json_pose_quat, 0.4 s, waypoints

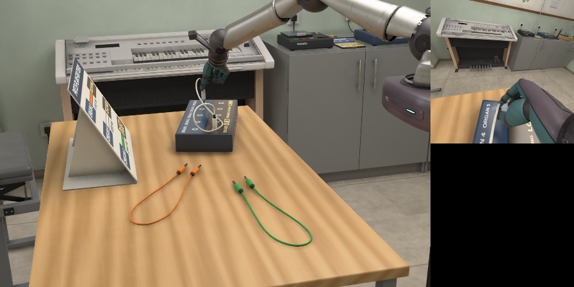R 508 -655 121, 38 -24 -89, -53 -85 0, 0, tips 15 35 124, 16 57 126, 6 44 74, -10 40 66, -21 39 59. Base. Camera 872 1288 615, -19 -92 -34, -98 21 -3
{"arm": {"position": [0.508, -0.655, 0.121], "rotation": [0.065, 0.934, -0.270, 0.225], "gripper": 0.000, "thumb": [0.015, 0.035, 0.124], "index": [0.016, 0.057, 0.126], "middle": [0.006, 0.044, 0.074], "ring": [-0.010, 0.040, 0.066], "little": [-0.021, 0.039, 0.059]}, "base": [0.000, 0.000, 0.000]}

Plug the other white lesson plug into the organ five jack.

{"arm": {"position": [0.507, -0.656, 0.117], "thumb": [0.016, 0.044, 0.122], "index": [0.018, 0.046, 0.122], "middle": [0.006, 0.044, 0.072], "ring": [-0.010, 0.040, 0.064], "little": [-0.021, 0.040, 0.058]}}
